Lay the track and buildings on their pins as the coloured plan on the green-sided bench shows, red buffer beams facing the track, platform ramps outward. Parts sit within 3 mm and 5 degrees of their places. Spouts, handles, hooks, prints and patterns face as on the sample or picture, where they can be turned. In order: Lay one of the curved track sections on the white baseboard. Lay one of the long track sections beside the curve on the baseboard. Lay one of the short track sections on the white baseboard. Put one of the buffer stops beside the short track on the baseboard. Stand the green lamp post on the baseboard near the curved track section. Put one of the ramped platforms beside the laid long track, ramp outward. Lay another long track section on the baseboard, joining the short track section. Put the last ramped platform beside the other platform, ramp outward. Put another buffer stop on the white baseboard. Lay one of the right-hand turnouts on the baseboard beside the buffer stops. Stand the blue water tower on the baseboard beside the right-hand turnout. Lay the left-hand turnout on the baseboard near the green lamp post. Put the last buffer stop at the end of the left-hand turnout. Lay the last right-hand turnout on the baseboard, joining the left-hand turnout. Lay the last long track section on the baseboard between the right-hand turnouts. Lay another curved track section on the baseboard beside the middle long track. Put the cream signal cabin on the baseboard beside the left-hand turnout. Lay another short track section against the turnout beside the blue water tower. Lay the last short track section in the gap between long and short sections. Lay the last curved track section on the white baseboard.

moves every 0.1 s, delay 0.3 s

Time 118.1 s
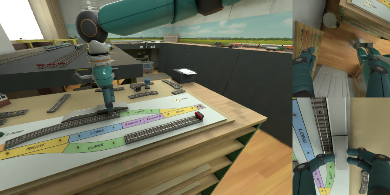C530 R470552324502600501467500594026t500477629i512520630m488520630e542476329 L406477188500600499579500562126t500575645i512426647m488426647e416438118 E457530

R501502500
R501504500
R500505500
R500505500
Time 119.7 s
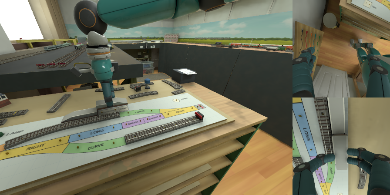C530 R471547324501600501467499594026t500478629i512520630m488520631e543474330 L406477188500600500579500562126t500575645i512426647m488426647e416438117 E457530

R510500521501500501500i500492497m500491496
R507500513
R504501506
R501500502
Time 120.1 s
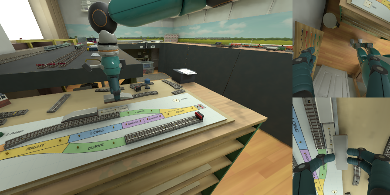C530 R475547333500600502467498594026t500478629i512520630m488520631e547472331 L406477188500600500579500562126t500575645i512426647m488426647e416438117 E457530

hold
hold
R498500495
R495500490499500500500
R492500482499500499500
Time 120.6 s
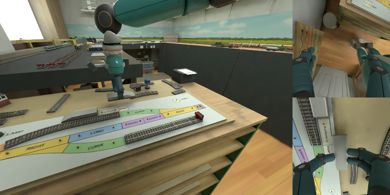C530 R476547336499600503467497594026t500477629i512520630m488520630e550471331 L406477188500600500579500562126t500575645i512426647m488426647e416438117 E457530

R490500477498500498500
R491500477
R492500481498500499500
R495501489
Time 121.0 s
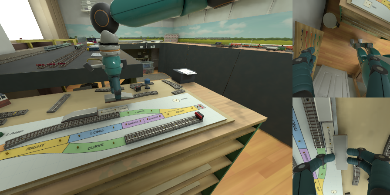C530 R475547333500600502467498594026t500477629i512520630m488520630e548472331 L406477188500600500579500562126t500575645i512426647m488426647e416438117 E457530

R498502496
R500504499
R500506500
R500508500
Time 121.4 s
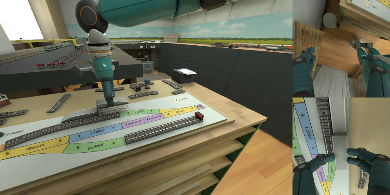C530 R471547324502600499467501594026t500477629i512520630m488520630e543473330 L406477188500600500579500562126t500575645i512426647m488426647e416438117 E457530

R499509499
R498509499
R498508500
R499507500
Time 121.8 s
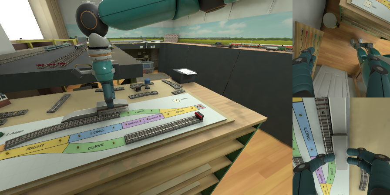C530 R471549324502600499467501594026t500477629i512520630m488520630e543474330 L406477188500600500579500562126t500575645i512426647m488426647e416438117 E457530

R500506500
R500506500
hold
hold
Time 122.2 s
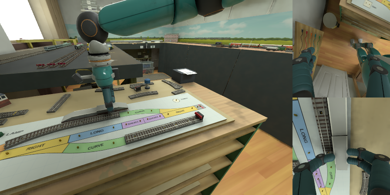C530 R471553323502600499467501594026t500477629i512520630m488520630e542476329 L406477188500600500579500562126t500575645i512426647m488426647e416438117 E457530

hold
Rt500508497i500494498m500494497
Rt500503499i500498499m500498499
Rt500499500i500501500m500501500
Rt500498500i500502500m500502500
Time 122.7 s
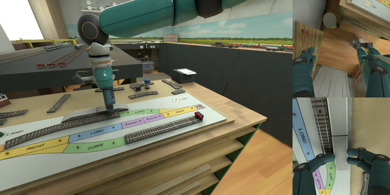C530 R471554323502600499467502594026t500477629i512520631m488520630e542477329 L406477188500600500579500562126t500575645i512426647m488426647e416438118 E457530

Rt500496500i500503500m500504500
Rt500495501i500504500m500505500
Rt500494500i500506500m500506500
Rt500497500
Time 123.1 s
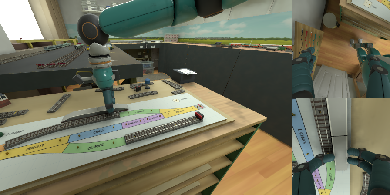C530 R470554323502600499467501594028t500476629i512522631m488521630e542477329 L406477188500600500579500562126t500575645i512426647m488426647e416438117 E457530

hold
hold
R500499500
R500494500e500493500
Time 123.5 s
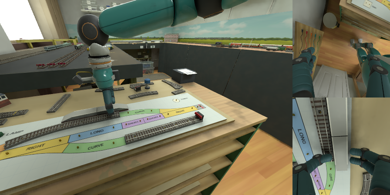C530 R470554323502600499467501594040t500471629i512527631m488527630e542477329 L406477188500600500579500562126t500575645i512426647m488426647e416438117 E457530

R501488503
R504484510500499500500
R509485518500497500500
R515489529501496501500
R519496539501494501500
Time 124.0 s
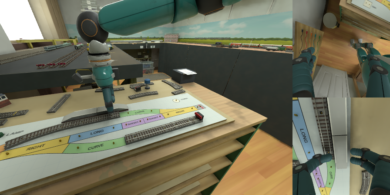C530 R471552324502600499467501594040t500471629i512528631m488528630e542475329 L406477188500600500579500562126t500575645i512426647m488426647e416438117 E457530

R522500544501493500500
R523500547501492500500
R524500548501492501500
R524501547501493501500e513497501
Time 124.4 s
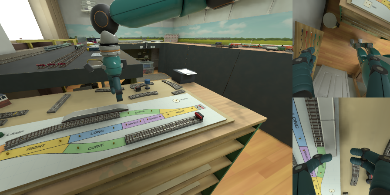C530 R476547335501600500461500592040t500471629i512528631m488528630e549472331 L406477188500600500579500562126t500575645i512426647m488426647e416438117 E457530

R521500543501493501500
R517500536501494501500
R513500525501496500500
R508500515501498500500
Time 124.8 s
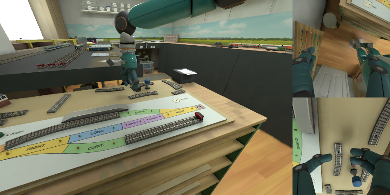C530 R485547353500600501452499588040t500471629i512528631m488528630e555472331 L406477188500600500579500562126t500575645i512426647m488426647e416438117 E457530

R503500506
hold
R500500500
hold
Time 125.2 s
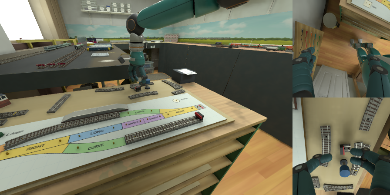C530 R492547368498600502446497584040t500471629i512528631m488528630e557472331 L406477188500600500579500562126t500575645i512426647m488426647e416438117 E457530

Rt500506500i500496500m500496500
R499502501500499500500t500507500i500495500m500495500
R498504501i500495500
R498508501i500496500m500496500
R498510501t500496500i500499500m500500501
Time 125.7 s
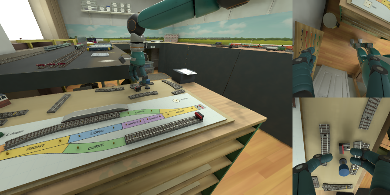C530 R492547368498600503446497584036t500473629i512526631m488526630e557472331 L406477188500600500579500562126t500575645i512426647m488426647e416438117 E457530

R499512501500499499500t500499499i500498499m500498499
R500513501t500501500i500499500m500499500
R500512500500500500500t500503499i500497499m500497499
R501510500t500506498i500494498m500494498
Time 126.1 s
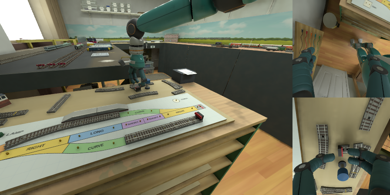C530 R491551368498600502445497583030t500476629i512522631m488523631e555474331 L406477188500600500579500562126t500575645i512426647m488426647e416438117 E457530

R501508500t500501500i500499500m500499500
R500506500t500500501i500501501m500501501
R499503500t500498502
hold
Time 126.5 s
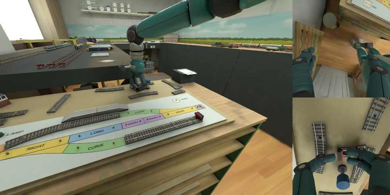C530 R491556369499600502444498583022t500479628i512519629m488519629e554477331 L406477188500600500579500562126t500575645i512426647m488426647e416438117 E457530

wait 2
Rt500506500i500495500m500495500
hold
Ri500495500m500495500
Rt500503500i500495500m500495500
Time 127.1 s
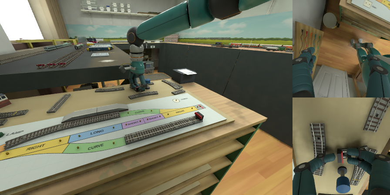C530 R491557369499600502444497583026t500478630i512520631m488521631e554478330 L406477188500600500579500562126t500575645i512426647m488426647e416438117 E457530

Rt500502500i500495500m500495500
Rt500503500i500495500m500495500
Rt500503500i500495500m500495500
Rt500499500i500499500m500499500
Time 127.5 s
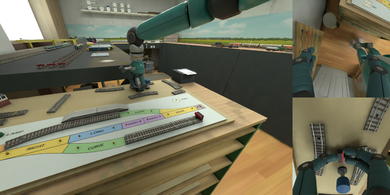C530 R491557369499600502444497583015t500484630i512515631m488515631e554478330 L406477188500600500579500562126t500575645i512426647m488426647e416438117 E457530

Rt500501498i500498498m500498498
Rt500504496i500497497m500497497
Rt500507496i500496497m500496497
Rt500506497
R500496500i500495498m500496498
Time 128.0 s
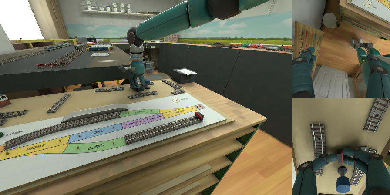C530 R491557369499600502444497583010t500484630i512511631m488511631e554478331 L406477188500600500579500562126t500575645i512426647m488426647e416438117 E457530

R500490500m500495498
R503480499500498500500
R508469497500495500500e514480502
R517465493499489500500e525476502
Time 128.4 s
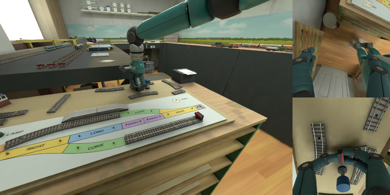C530 R491556369499600502444498583008t500486629i512511630m488511630e554477330 L406477188500600500579500562126t500575645i512426647m488426647e416438117 E457530

R528470488499482500500e536477500
R538482484499476500500
R545489482500472500500
R549497479499469499500
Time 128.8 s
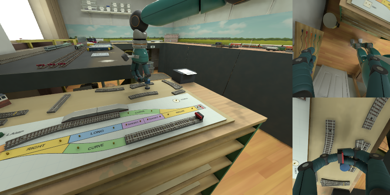C530 R497543366499600502435498576008t500486629i512511630m488511630e560470331 L406477188500600500579500562126t500575645i512426647m488426647e416438117 E457530

R549499478499469500500
R549500479499469500500
R550500479499468500500
R549500479499468499500
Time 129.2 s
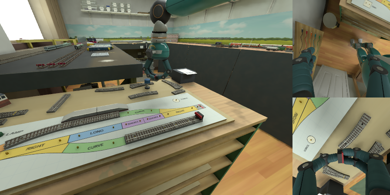C530 R513539359498600502412498547008t500486629i512511630m488511630e581462328 L406477188500600500579500562126t500575645i512426647m488426647e416438117 E457530

R548500480499469499500
R543504482499473499500
R534512486499479500500
R523517491499485500500
